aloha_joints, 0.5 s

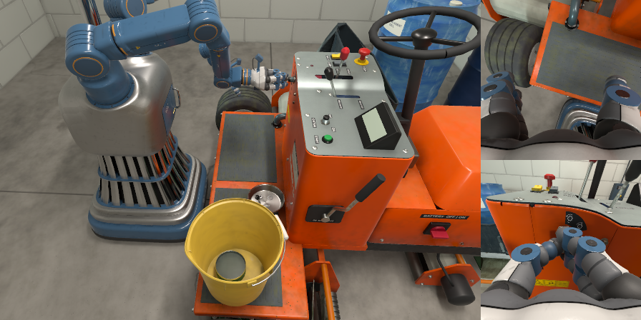R joints -14 76 8 101 15 -87 62, 603 54 447, 100 4 -3, 4 -100 0, 0, tips 0 -8 113, 17 4 117, -16 9 119. L joints 56 62 27 125 26 -50 28, 404 311 256, 44 16 -88, 34 -94 0, 115, tips 0 72 116, 15 -71 117, -15 -70 117. Torso joints 19. Camera 496 -996 1073, -3 70 -71, 100 5 0
[0.984, 1.081, 0.473, 2.190, 0.461, -0.869, 0.490, 1.00, 0.000, 0.072, 0.116, 0.015, -0.071, 0.117, -0.015, -0.070, 0.117, -0.252, 1.334, 0.139, 1.770, 0.267, -1.524, 1.081, 0.00, 0.000, -0.008, 0.113, 0.017, 0.004, 0.117, -0.016, 0.009, 0.119, 0.019]

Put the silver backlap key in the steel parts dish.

[0.984, 1.081, 0.473, 2.189, 0.461, -0.868, 0.489, 1.00, 0.000, 0.071, 0.116, 0.015, -0.071, 0.117, -0.015, -0.070, 0.117, -0.254, 1.333, 0.141, 1.790, 0.269, -1.542, 1.084, 0.00, 0.000, -0.004, 0.112, 0.011, 0.002, 0.115, -0.013, 0.001, 0.116, 0.019]
